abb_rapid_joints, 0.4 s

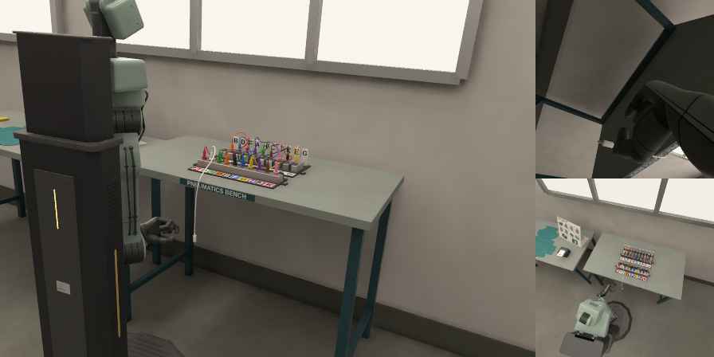R joints -51 -12 87 -96 -94 24, 421 12 620, 20 -98 -1, 96 20 21, 14, tips 22 33 128, 23 80 130, 8 53 89, -13 48 79. Torso joints 429. Base. Camera -962 -839 1400, 90 31 -31, 35 -94 7
MoveAbsJ [-50.8,-11.9,87.2,-95.9,-94.4,24.3], vmax, fine, tool0;
g_MoveTo 14.4;
Set_thumb [21.8,32.8,128.4];
Set_index [23.3,79.7,130.4];
Set_middle [8.2,52.8,89.2];
Set_ring [-13.4,48.1,79.4];
Set_torso [429.1];
Set_base [0.0,0.0,0.0];

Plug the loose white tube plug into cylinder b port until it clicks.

MoveAbsJ [-48.6,-16.2,105.4,-82.6,-91.0,14.8], vmax, fine, tool0;
g_MoveTo 14.5;
Set_thumb [21.9,32.6,128.4];
Set_index [23.3,79.8,130.3];
Set_middle [8.2,52.9,89.2];
Set_ring [-13.4,48.1,79.5];
